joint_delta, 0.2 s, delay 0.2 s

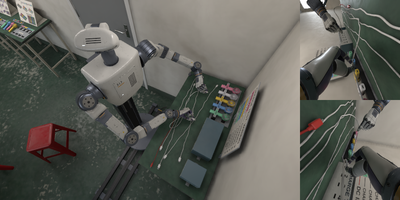R joints 36 -2 -91 72 -23 -28 5, 458 243 78, 80 18 -57, -18 98 5, 3, tips 14 34 124, 16 58 125, 7 45 63, -10 43 56, -22 42 51. L joints -26 42 18 74 -51 54 10, 402 516 76, 84 11 -54, -17 98 -5, 2, tips 15 -35 124, 17 -58 125, 7 -45 63, -10 -43 56, -22 -42 51. Torso joints 859. Base. Camera 638 -242 1214, -41 30 -86, 73 68 -11

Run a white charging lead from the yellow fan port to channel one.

R518431519331493635509497t504525490i505474488m500500500r500500500l500500500 L633507426372486549466498t501489497i501510497m500500500r500500499l501501500 B500500500
